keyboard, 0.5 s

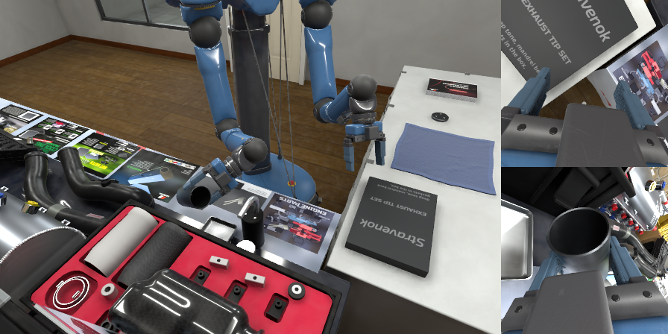R -199 638 610, -82 37 -45, -51 -83 25, 65. L 312 607 685, 7 87 -49, -95 -9 -29, 94. Camera 757, -4 66 75, 100 6 0

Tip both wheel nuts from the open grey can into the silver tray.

R> a1 f22 s8 i13 q9 j13 x10
